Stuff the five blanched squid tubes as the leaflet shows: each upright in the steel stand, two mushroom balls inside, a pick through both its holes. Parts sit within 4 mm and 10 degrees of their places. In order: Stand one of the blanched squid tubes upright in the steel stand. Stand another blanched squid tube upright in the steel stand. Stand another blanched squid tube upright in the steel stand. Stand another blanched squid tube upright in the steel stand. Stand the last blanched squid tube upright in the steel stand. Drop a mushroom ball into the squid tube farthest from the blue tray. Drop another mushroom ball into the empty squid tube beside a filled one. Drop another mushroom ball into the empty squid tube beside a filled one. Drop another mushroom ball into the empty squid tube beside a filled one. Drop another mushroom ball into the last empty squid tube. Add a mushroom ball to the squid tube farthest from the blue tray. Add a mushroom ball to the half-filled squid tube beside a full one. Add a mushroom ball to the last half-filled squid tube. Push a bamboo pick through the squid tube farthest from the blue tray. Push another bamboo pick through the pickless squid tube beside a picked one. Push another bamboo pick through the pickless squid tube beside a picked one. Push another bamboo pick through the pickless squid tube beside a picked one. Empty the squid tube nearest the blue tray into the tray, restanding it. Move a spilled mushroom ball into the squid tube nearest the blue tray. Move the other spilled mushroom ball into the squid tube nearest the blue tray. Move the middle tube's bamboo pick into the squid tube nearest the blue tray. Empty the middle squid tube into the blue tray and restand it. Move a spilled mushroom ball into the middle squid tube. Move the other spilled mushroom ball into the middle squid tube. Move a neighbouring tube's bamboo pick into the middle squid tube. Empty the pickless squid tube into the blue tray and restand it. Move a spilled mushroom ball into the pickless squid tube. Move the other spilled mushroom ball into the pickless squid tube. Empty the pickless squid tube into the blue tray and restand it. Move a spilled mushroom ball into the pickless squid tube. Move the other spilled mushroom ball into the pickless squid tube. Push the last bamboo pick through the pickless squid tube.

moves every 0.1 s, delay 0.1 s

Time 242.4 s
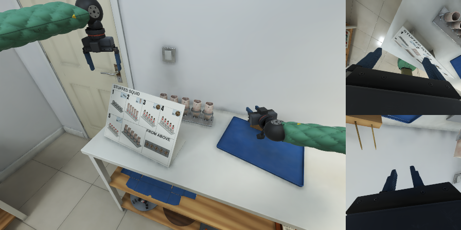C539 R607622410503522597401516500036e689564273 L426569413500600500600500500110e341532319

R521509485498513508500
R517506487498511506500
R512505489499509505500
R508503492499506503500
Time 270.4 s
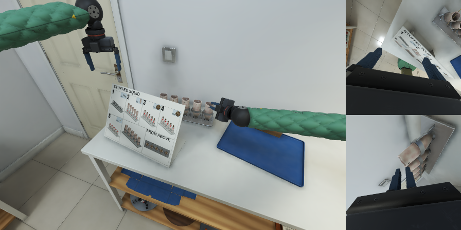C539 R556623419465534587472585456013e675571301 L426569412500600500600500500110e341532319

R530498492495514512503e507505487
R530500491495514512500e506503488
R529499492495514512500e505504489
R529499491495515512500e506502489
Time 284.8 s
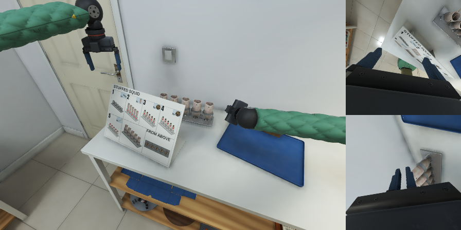C539 R574623412499546589459581458014e678570295 L426569412500600500600500500110e341532319

R527498493496513513500
R527499492496513512500
R528499492495514512500
R527499492495514513500
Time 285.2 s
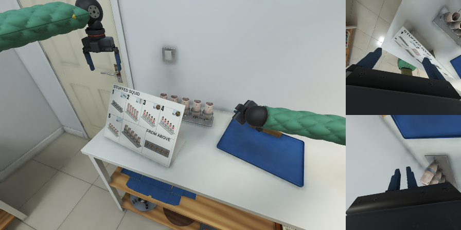C539 R586623409507552585437568464017e682570288 L426569412500600500600500500110e341532319

R527498493496514513500e505494491
R527499492496514513500e505496490
R527498492496513512500e505498489
R526499492495513512500e504497491
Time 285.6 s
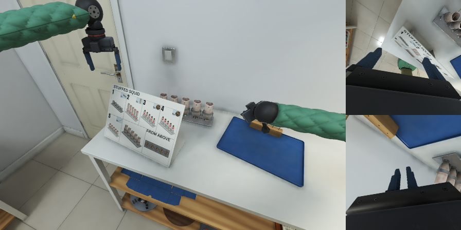C539 R599623406514560579417550476017e685568281 L426569413500600500600500500110e341532319

R527498493496514512500
R526498492496514512500
R527500491495514513500
R526498492495513513500
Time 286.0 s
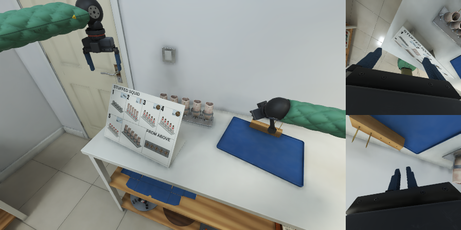C539 R611624403517568572406533492017e688566274 L426570413500600500600500500110e341532319

R526498492496513512500
R526498492496514512500
R526498492496514513500
R529499491496513513500
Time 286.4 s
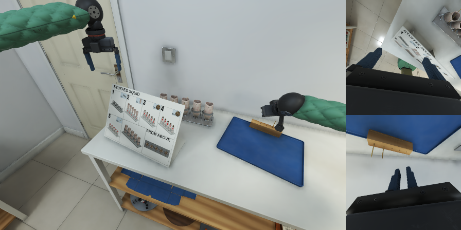C539 R622624400517575564401514510017e690565267 L426569413500600500600500500110e341532319

R533500490496512512500
R534506492497509508500
R531512496498505504500
R518513501499502502500
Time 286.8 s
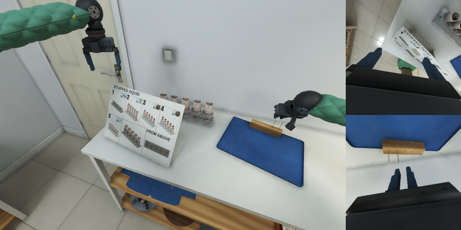C539 R634625397515580558403501523017e693563258 L426569413500600500600500500110e341532319

R507511502
R500506501
hold
hold
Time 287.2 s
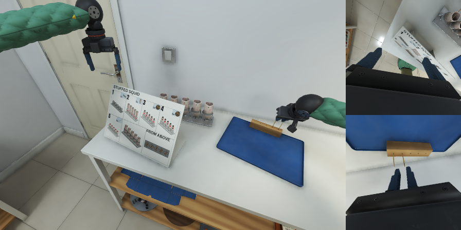C539 R639630398514581557403499525017e693563257 L426570413500600500600500500110e341532319

hold
R499498499
hold
R497498500
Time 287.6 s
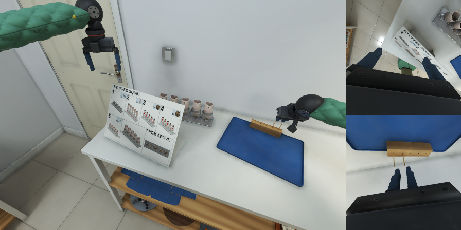C539 R639630398514581557403500525017e693563257 L426569413500600500600500500110e341532319

R496498500
hold
hold
R499499499
R499507504501500498500
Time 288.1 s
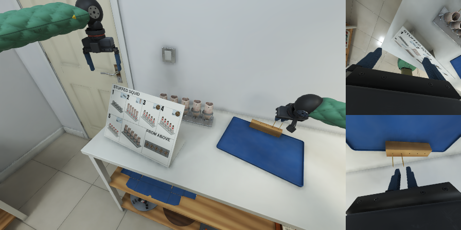C539 R639630398514581557403500525017e693564258 L426570413500600500600500500110e341532319

R499516509502500497500e495505520
R499519511e495505520
R501514510e495507517
R501509505
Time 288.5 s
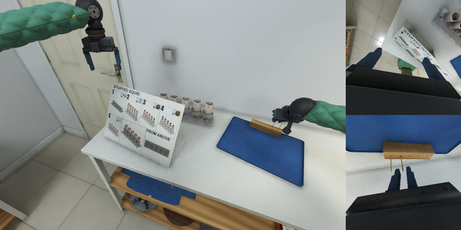C539 R639636402516580558403502525017e692564262 L426569413500600500600500500110e341532319

R501503501
hold
hold
R499498500500500500483
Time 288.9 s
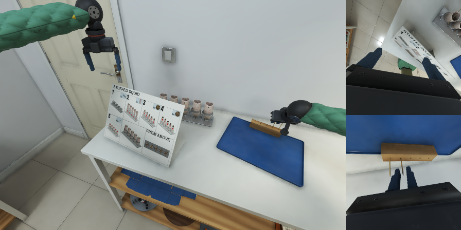C539 R639639403516580558403502525017e691566263 L426570413500600500600500500110e341532319

hold
hold
hold
hold
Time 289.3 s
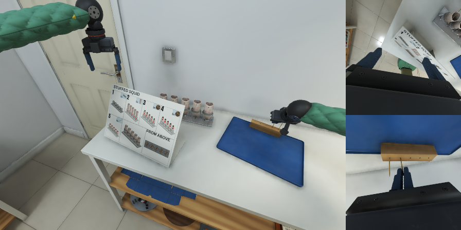C539 R639639404516580558403502525005e691566264 L426570413500600500600500500110e341532319

hold
hold
hold
R498485498
R498472498
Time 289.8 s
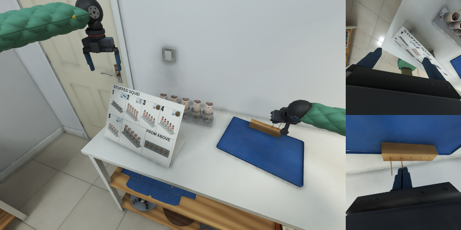C539 R639639403516580558403502525001e691566264 L426570413500600500600500500110e341532319

R496461498
R491460498500499499500
R478468498500495496500
R467482499499490493500
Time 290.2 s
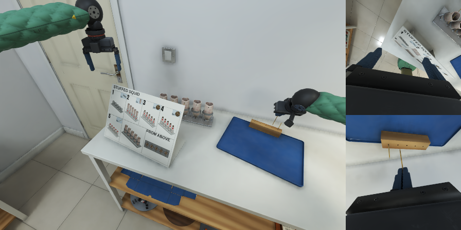C539 R637624403516580558403503524001e692563262 L426569413500600500600500500110e341532319

R467492499499487490500
R474496499499485489500e495500518
R478497498499484489500
R478497498499484488500
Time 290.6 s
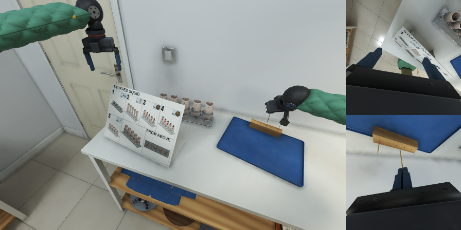C539 R625621403516578560402517504001e690563267 L426569413500600500600500500110e341532319

R479497498499484488500
R478497499499484488500
R478498499500485488500
R478498499500484488500
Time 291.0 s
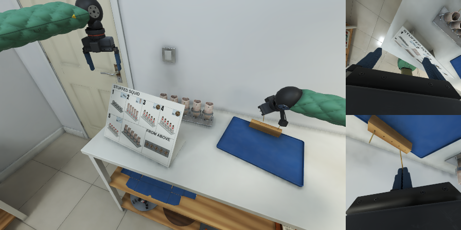C539 R616620403515576563408533481001e689563271 L426569413500600500600500500110e341532319

R479498498500485488500
R479497498500485488500
R479497499500485488500
R479497499500485487500
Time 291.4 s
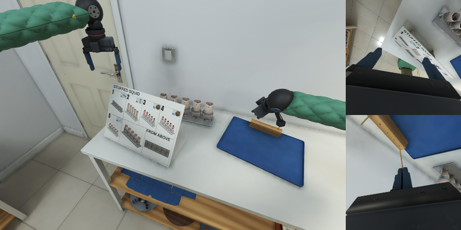C539 R607620402514574566421549462001e688564275 L426569413500600500600500500110e341532319

R479497499500485487500e493500518
R479497499501485487500e493497518
R478497499501485487500e492498519
R478498498501485487500
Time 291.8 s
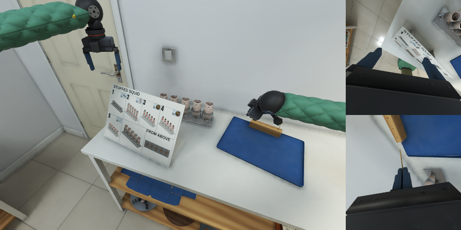C539 R599620402513571569442562447001e686563280 L426569413500600500600500500110e341532319

R478497498501486487500
R479498499501486487500
R479497499501486487500
R479497499502486487500
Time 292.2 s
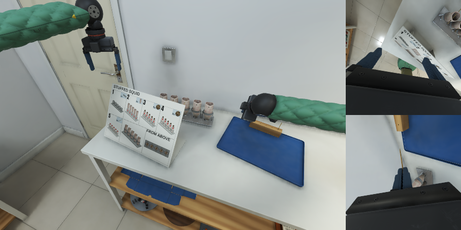C539 R590619402511568573468572438001e684563286 L426569413500600500600500500110e341532319

R478497499502486487500
R479498499502486486500
R479497499502486486500
R478497498503486486500
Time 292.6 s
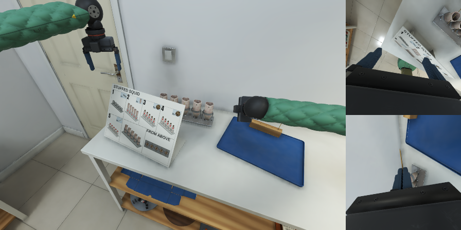C539 R582619402509564576492577436001e681563291 L426569412500600500600500500110e341532319

R479497498503486486500
R479498498503486486500e490496518
R479497499503487486500
R479497499503487486500
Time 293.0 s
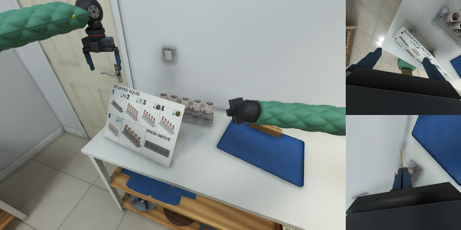C539 R573619402506560580521578441001e678562296 L426569412500600500600500500110e341532319

R478498499503487486500
R478498499503487486500
R479499500504487486500
R479499500504487485500
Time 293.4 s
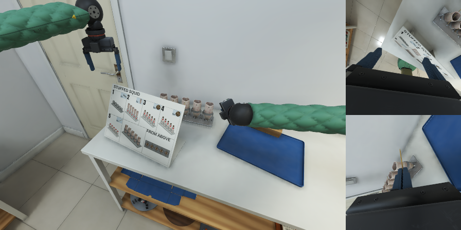C539 R565618402502555583547573450001e675561302 L426570412500600500600500500110e342532319

R478500500504488485500e486497521
R475501500504488486500e482496524
R466505503504490488500e477501531
R457508505503492491500e466505540
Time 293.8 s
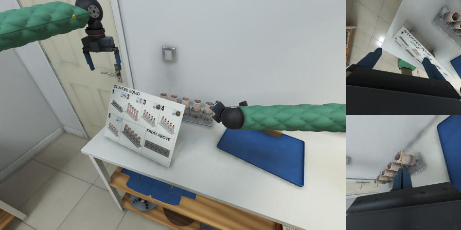C539 R554619403497550587572561467001e670560309 L426569412500600500600500500110e342532319

R450515507502496495500e459511546
R450518509e456514545
R458520509500500500500
R468515507
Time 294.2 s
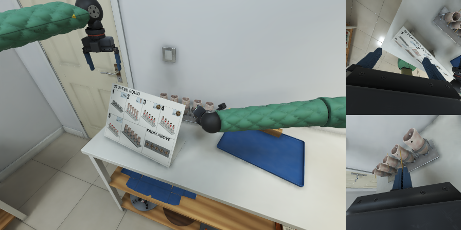C539 R534626407496548588577557472001e655562326 L426569412500600500600500500110e342532319

R484509506
R496505505
R501501504
R501500502
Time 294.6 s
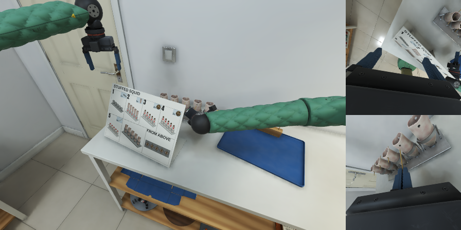C539 R527630410496548588577557472001e647566333 L426569412500600500600500500110e342532318

hold
hold
R501499500
hold
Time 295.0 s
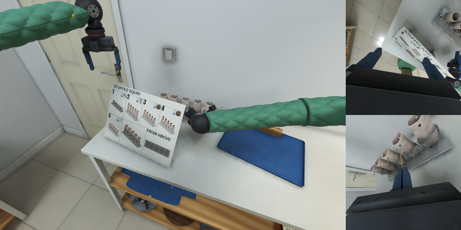C539 R527631410496548588577557472001e647567333 L426569412500600500600500500110e342532318

hold
hold
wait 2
R503499498
hold
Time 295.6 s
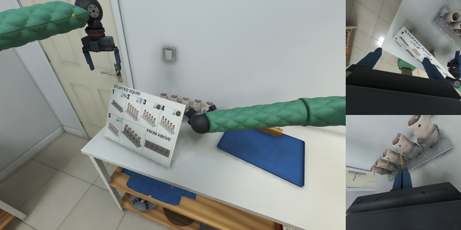C539 R527631410496548588577557472001e647567333 L426569412500600500600500500110e342532318

hold
hold
R502498500
R504498502499499500500
R505498504
